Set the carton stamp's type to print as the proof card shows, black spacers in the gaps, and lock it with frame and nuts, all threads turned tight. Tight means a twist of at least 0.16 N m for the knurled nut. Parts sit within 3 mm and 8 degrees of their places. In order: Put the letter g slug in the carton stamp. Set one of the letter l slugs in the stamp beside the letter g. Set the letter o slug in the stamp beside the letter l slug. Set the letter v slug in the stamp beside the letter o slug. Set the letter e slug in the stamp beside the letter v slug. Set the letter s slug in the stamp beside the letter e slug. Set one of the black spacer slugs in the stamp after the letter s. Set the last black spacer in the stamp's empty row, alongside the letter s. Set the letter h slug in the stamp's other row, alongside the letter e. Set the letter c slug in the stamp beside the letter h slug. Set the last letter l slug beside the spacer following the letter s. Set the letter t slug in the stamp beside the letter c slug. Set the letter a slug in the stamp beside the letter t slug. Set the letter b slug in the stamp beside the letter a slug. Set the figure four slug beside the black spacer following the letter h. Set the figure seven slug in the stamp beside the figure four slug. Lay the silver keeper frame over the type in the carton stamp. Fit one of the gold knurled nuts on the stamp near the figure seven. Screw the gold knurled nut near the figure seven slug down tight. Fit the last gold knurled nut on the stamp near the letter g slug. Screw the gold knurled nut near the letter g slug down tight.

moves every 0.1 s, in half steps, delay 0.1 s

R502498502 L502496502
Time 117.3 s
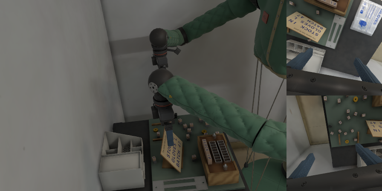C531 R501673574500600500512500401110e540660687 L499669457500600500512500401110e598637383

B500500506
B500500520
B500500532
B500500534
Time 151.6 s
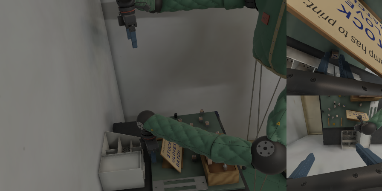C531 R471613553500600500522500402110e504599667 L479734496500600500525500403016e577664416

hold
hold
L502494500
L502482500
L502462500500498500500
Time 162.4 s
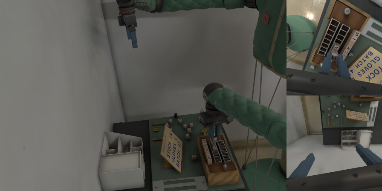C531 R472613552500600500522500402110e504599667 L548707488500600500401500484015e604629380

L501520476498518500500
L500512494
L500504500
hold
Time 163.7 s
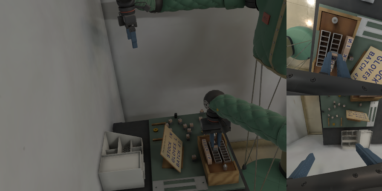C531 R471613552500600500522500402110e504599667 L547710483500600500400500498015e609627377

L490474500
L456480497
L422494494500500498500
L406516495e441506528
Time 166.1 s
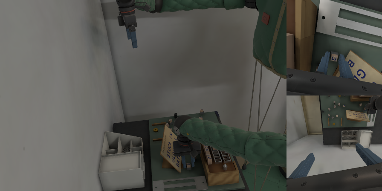C531 R472613552500600500522500402110e504599667 L518732480502600500400502498025e593636388

L502456494464500503500
L502478498470500503500e453490525
L502508500484498500500
L502512500
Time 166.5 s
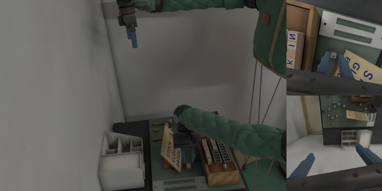C531 R471613552500600500522500402110e504599667 L518727479500598480400500497025e586633391

L502504500498500500500
hold
hold
L502506504
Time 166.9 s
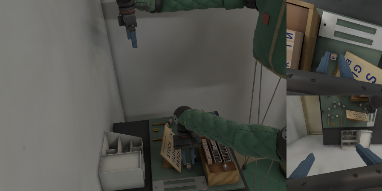C531 R472613552500600500522500402110e504599667 L518728479501598479400500497025e585634392

L502516506500502500500
L502522504
L500520502
hold
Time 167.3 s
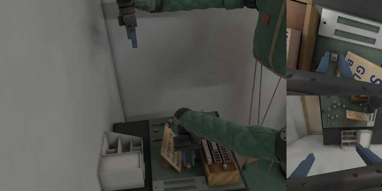C531 R471613552500600500522500402110e504599667 L518733479501598479400500498025e585636393

L502500500
L502498500500500500485
hold
hold
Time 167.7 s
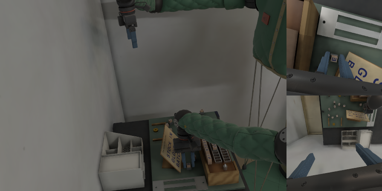C531 R472613552500600500522500402110e504599667 L518734479501598479400500498022e585637393

hold
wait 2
L502494502
L502484502
L502470500
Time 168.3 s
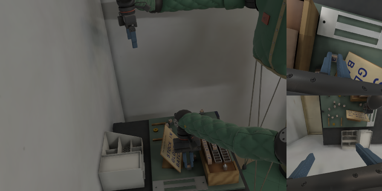C531 R471613552500600500522500402110e504599667 L518733479501598479400500498015e585636393

L506444502
L514420502e500466488
L534410503e507460482
L556408506e517464477
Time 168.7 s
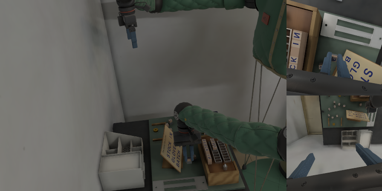C531 R471613552500600500522500402110e504599667 L519722479500598479400500498015e586631390

L580430510e527478475
L594454511e531488477
L596480509
L586498507
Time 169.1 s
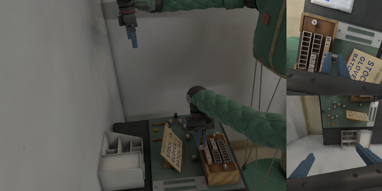C531 R472613552500600500522500402110e504599667 L538706481500598479400500498015e595625383

L552516506
L524522503
L508514504
hold
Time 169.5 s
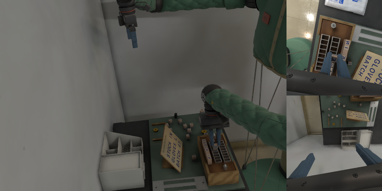C531 R472613552500600500522500402110e504599667 L547709482501598479400500498015e598627382

hold
hold
L502508500500502500500
L502518500
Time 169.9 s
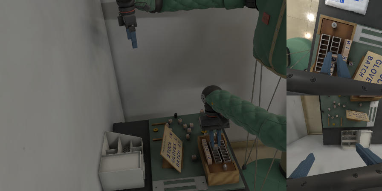C531 R471613552500600500522500402110e504599667 L548710482501598479400500498015e598628382

L502522502
L500520502
L500516502
L502512502
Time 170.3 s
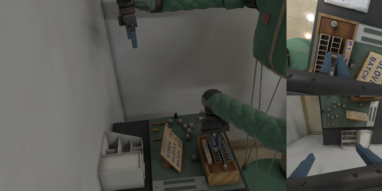C531 R472613552500600500522500402110e504599667 L547715482501598479400501499015e598630383

L502510502
L500510502
L500506500
hold
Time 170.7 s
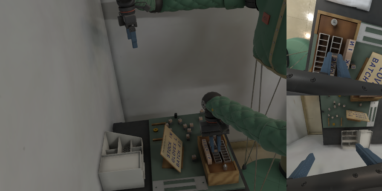C531 R472613552500600500522500402110e504599667 L547718482501598479400500499015e598632383

hold
L500498502500500502510
hold
hold
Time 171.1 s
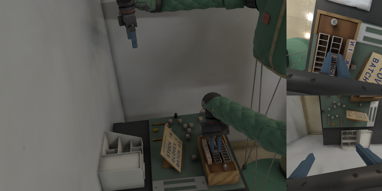C531 R472613552500600500522500402110e504599667 L547718482500598479400500499015e598632383

hold
L502496502
L502486502
L500470502
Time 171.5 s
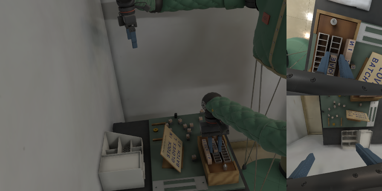C531 R471613552500600500522500402110e504599667 L547717482500598479400500499025e598631383

L490448506500496500500e480476503
L474434515500492500497
L447446532498488500500
L421470542498484500500
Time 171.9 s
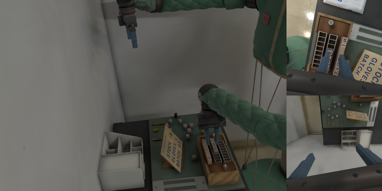C531 R472613552500600500522500402110e504599667 L543707484501598479400500494025e595627383

L419514542500482500500
L433552536500480500500
L459572525500484500500
L484576510500488502500e481540533
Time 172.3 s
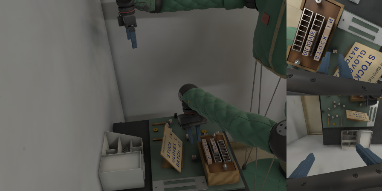C531 R471613552500600500522500402110e504599667 L526715493505598479402501479022e580634395

L498560502
L502534502500498502500
L502514500
L502504500
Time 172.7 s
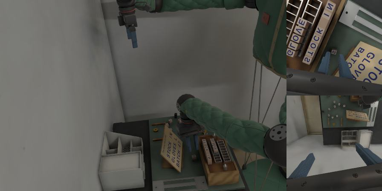C531 R472613552500600500522500402110e504599667 L525724493505598479403500476022e580638397

hold
hold
hold
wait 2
L502498498
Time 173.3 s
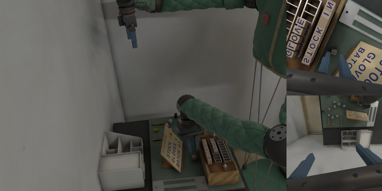C531 R472613552500600500522500402110e504599667 L525724493505598479403500476022e580638397

hold
hold
hold
L502504502
L504514502
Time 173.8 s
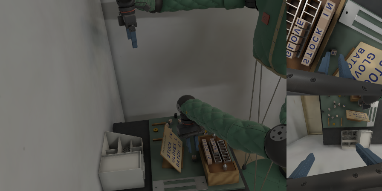C531 R471613552500600500522500402110e504599667 L525724493505598479403500476022e580638397

L504528502
L502536500
L500532500
L502520500500500500488
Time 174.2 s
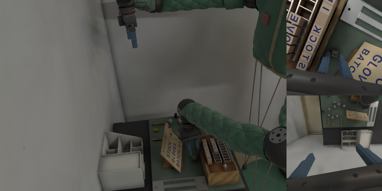C531 R471613552500600500522500402110e504599667 L525731493505598479403500477022e580642399

L502510502
L502500502
L502498500500500500500
L502496500
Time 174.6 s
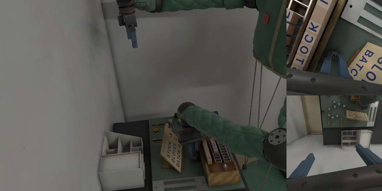C531 R472613552500600500522500402110e504599667 L525733493505598479403500476015e580643399

L502482500500498500500
L502466500500492500500
L504452500500464500500e498492498
L508444500500432500500e504498496
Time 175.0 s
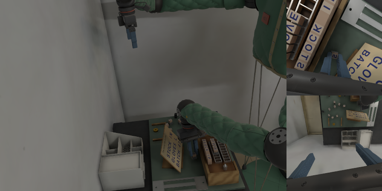C531 R471613552500600500522500402110e504599667 L526727493508598480406500465015e581641398

L512444500500414500500e514508494
L514450500500408500500e520512491
L514452498500404500500e526512487
L516456496500404500500e532512485
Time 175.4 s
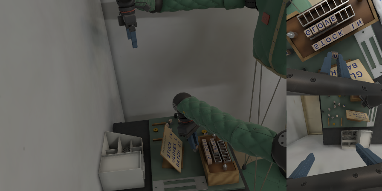C531 R471613552500600500522500402110e504599667 L528716493519598489451500413015e586642395

L522460493500404500500e539510479
L524462489500404500500e547506475
L528468485502404500500e555506472
L531474481502402500500e565500466
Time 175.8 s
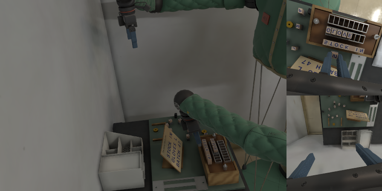C531 R472613552500600500522500402110e504599667 L533708490521598505522500403015e598643388

L533486479500404500500
L535492477500402500500
L533498477500402500500
L533500475500406500500
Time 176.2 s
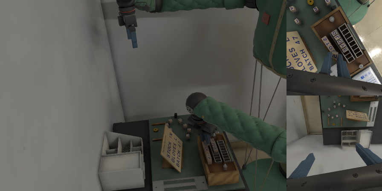C531 R472613552500600500522500402110e504599667 L539706486514598517577500436015e611643382

L533502475500410500500e569490474
L531506475500420500500
L527512479500444500500
L522516487500474500500
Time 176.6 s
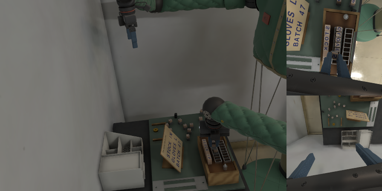C531 R472613552500600500522500402110e504599667 L546708480501598522600500494015e628641376

L510510494500490500500
L502502500
hold
hold
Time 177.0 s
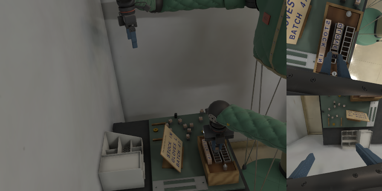C531 R471613552500600500522500402110e504599667 L548710478499598522600500502015e633640374

hold
hold
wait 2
L500498504
hold
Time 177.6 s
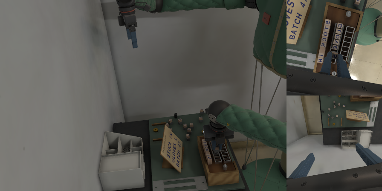C531 R472613552500600500522500402110e504599667 L548710478499598522600500502015e633640374

hold
L502496502
L502502502
L502512502
L502518502
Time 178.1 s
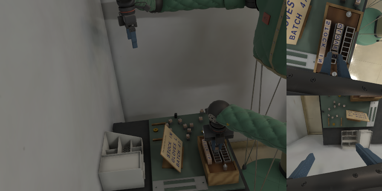C531 R472613552500600500522500402110e504599667 L548711479499598522600500502015e633641375

L502518502
L502516502
L502514502
L502514502
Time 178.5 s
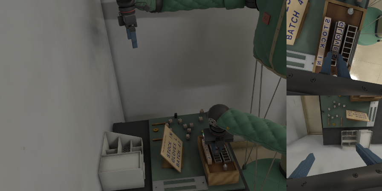C531 R472613552500600500522500402110e504599667 L548716479500598522600500502015e633643375

L500512502
L500508502
L500502502
hold
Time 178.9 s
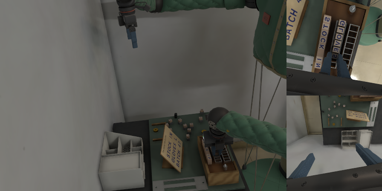C531 R472613552500600500522500402110e504599667 L547718479500597522600500502015e633644376

hold
L500500502500500500510
hold
hold
hold
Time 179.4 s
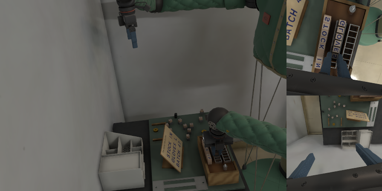C531 R472613552500600500522500402110e504599667 L547718479500597522600500502025e633644376

L502488502
L502474502
L498458514498502500500
L491444532498506500500
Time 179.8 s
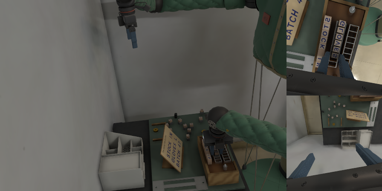C531 R472613552500600500522500402110e504599667 L547716479500597522600500502025e633643375

L482450563500518500500e431516524
L473480591500534500500e399536545
L465502611500550500500e380552564
L467514611500560500500e378552574
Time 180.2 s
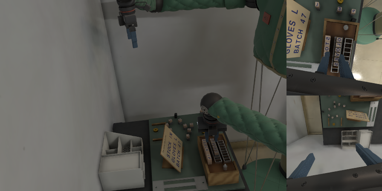C531 R472613552500600500522500402110e504599667 L542708494504598522598500482025e613649384

L467516613500564500500e376544582
L467516613500566500500e379538588
L467516609500564502500e385530593
L469518607500564502500e389522597
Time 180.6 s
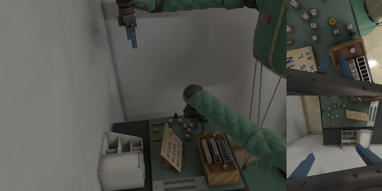C531 R471613552500600500522500402110e504599667 L534712519514598517578500438025e587658403

L469518609500564500500e393516603
L467516607500564500500e397510609
L465516607500564500500e403504613
L465516605500562500500e411498615
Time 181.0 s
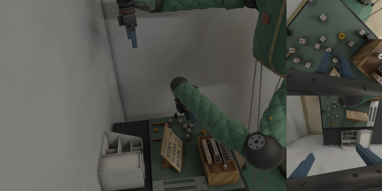C531 R471613553500600500522500402110e504599667 L527717543521598508539500408025e564660427

L467518605500562502500e417494618
L467518605502562502500e425492620
L467518599502554502500
L469522593500540502500
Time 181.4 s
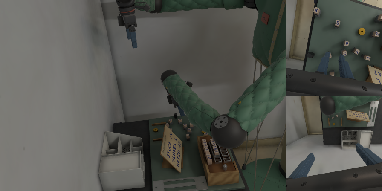C531 R471613553500600500522500402110e504599667 L520721563522597499498500400025e551658446

L478526571500522502500
L487524536500508500500
L496516512
L500506500502500502500
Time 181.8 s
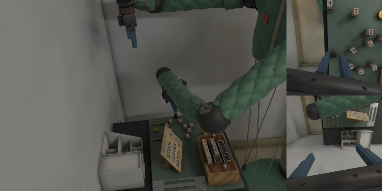C531 R471613553500600500522500402110e504599666 L514728580522597494478499403025e544660465

hold
L504498500
hold
hold
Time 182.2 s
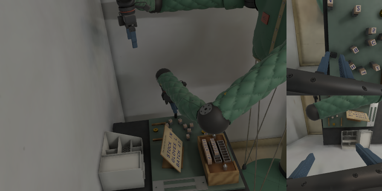C531 R471613553500600500522500402110e504599667 L514728580521598495477500403025e545660464

hold
L502496496
hold
hold
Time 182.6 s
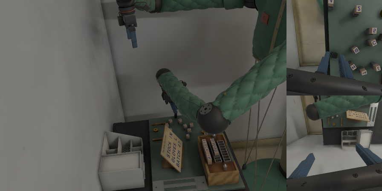C531 R471613553500600500522500402110e504599667 L514728580521598495477500403025e545660464

L502498498
hold
hold
L496506500500498500500
L490518502500496500500
